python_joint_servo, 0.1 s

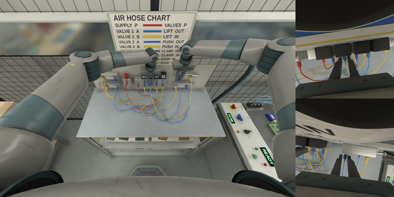R joints 91 32 -108 80 87 -68 49, 734 -228 173, 13 -1 -99, 1 -100 1, 21. L joints 81 5 -99 63 81 -72 60, 733 -23 125, 13 -2 -99, 0 -100 2, 23. Torso joints 869. Base. Head 0 53. Camera 134 -2 736, 60 0 -80, 0 -100 0
right.servo_j([1.591, 0.555, -1.893, 1.396, 1.527, -1.185, 0.858])
right.gripper.move(0.021)
left.servo_j([1.416, 0.090, -1.731, 1.091, 1.406, -1.261, 1.054])
left.gripper.move(0.023)
torso.move(0.869)
base.move(0.000, 0.000, 0.000)
head.move(-0.001, 0.920)

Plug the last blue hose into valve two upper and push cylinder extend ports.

right.servo_j([1.590, 0.556, -1.892, 1.395, 1.527, -1.184, 0.855])
left.servo_j([1.416, 0.087, -1.731, 1.084, 1.409, -1.263, 1.050])
left.gripper.move(0.021)
